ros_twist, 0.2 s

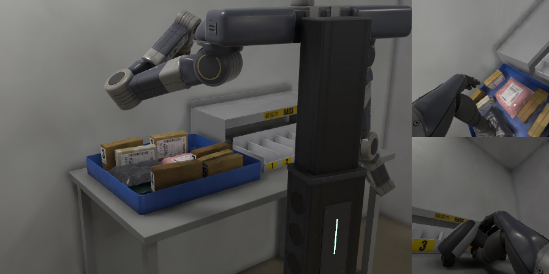R 419 -451 847, 94 28 -21, 30 -33 90, 38, tips 15 19 124, 21 71 125, 4 72 125, -13 72 122, -28 70 109. L 494 173 1158, 0 0 -100, -100 0 0, 96, tips 15 12 123, 21 -106 124, 4 -106 125, -13 -107 122, -28 -104 102. Base. Camera -1013 671 1461, 89 -34 -30, -36 -93 -1

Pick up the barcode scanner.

right_twist: {linear: {x: 0.000, y: 0.000, z: 0.000}, angular: {x: 0.00, y: 0.00, z: 0.00}}
right_gripper: {position: 0.023}
right_thumb: {thumb_x: 0.000, thumb_y: 0.000, thumb_z: 0.000}
right_index: {index_x: 0.000, index_y: 0.000, index_z: 0.000}
right_middle: {middle_x: 0.000, middle_y: 0.000, middle_z: 0.000}
right_ring: {ring_x: 0.000, ring_y: 0.000, ring_z: 0.000}
right_little: {little_x: 0.000, little_y: 0.000, little_z: 0.000}
left_twist: {linear: {x: 0.000, y: 0.000, z: 0.000}, angular: {x: 0.00, y: 0.00, z: 0.00}}
left_gripper: {position: 0.096}
left_thumb: {thumb_x: 0.000, thumb_y: 0.000, thumb_z: 0.000}
left_index: {index_x: 0.000, index_y: 0.000, index_z: 0.000}
left_middle: {middle_x: 0.000, middle_y: 0.000, middle_z: 0.000}
left_ring: {ring_x: 0.000, ring_y: 0.000, ring_z: 0.000}
left_little: {little_x: 0.000, little_y: 0.000, little_z: 0.000}
cmd_vel: {linear: {x: 0.000, y: 0.000}, angular: {z: 0.00}}
